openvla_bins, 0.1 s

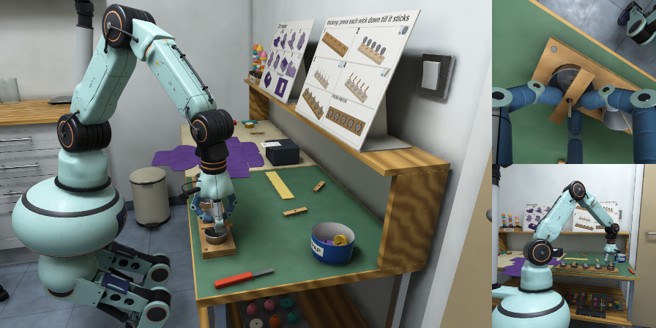R -74 151 817, 0 92 38, -21 -37 90, 22, tips 0 -23 133, 14 10 131, -14 10 132. Base. Camera 503, -1 -93 -38

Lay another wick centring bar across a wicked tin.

134 122 130 128 126 127 73 128 129 128 128 128 129 128 128 128 128 128 128
